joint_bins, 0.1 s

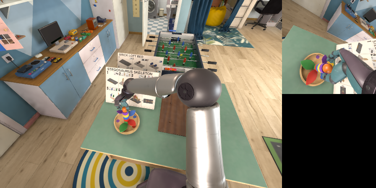R joints -32 42 24 87 -5 33 -29, 387 438 179, -3 -21 -98, 17 96 -22, 45, tips 15 16 124, 24 77 125, 6 77 125, -10 40 66, -21 39 60. Torso joints 682. Base. Camera 5 173 811, 63 24 -74, 36 -93 0

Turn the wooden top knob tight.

134 139 142 116 123 150 92 122 128 128 128 128 128 128 128 128 128 128 128 128 128 128 128 128 128 128 128
